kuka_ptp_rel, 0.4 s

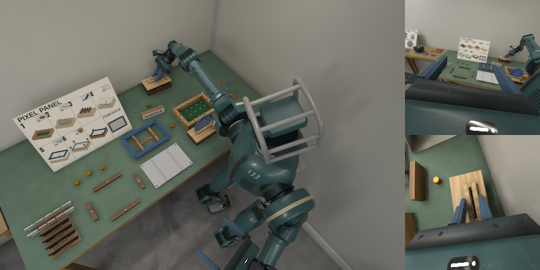R joints 141 64 106 57 -113 -76 58, 227 -759 72, 62 10 -78, 15 -99 -1, 27. L joints 44 28 24 130 -79 92 -7, 356 198 394, 42 -90 -7, -90 -41 -13, 110. Torso joints 363. Base. Camera 495 281 1157, -28 -45 -85, -91 41 8

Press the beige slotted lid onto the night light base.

R: PTP_REL {A1 -0.27, A2 1.06, A3 1.52, A4 -0.21, A5 -0.77, A6 1.22, A7 -0.39}
R: GRIP(0.4)
L: PTP_REL {A1 -0.09, A2 -0.03, A3 0.04, A4 0.03, A5 0.00, A6 0.01, A7 -0.06}
